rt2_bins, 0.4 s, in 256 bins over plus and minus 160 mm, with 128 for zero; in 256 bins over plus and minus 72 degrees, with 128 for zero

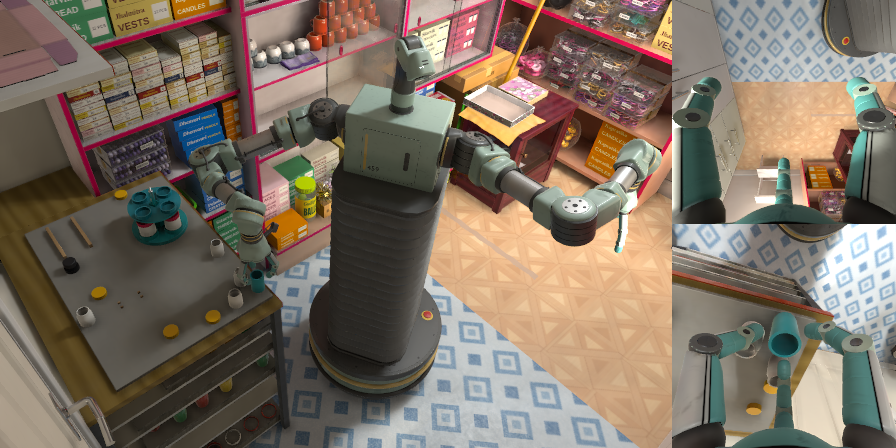R 426 -277 78, 0 0 -100, 71 70 0, 54, tips 0 -35 146, 30 17 147, -30 17 147. L 49 608 244, 0 0 -100, 0 -100 0, 142, tips 0 82 147, 71 -41 147, -71 -41 147. Base. Camera 1296 254 1270, -67 -23 -70, -35 94 3

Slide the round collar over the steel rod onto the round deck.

0 128 128 123 128 128 128 159 128 128 128 128 128 128 128 128 128 128 128 128 128 128 128 0 128 128 128 128 128 128 128 128 128 128 128 128
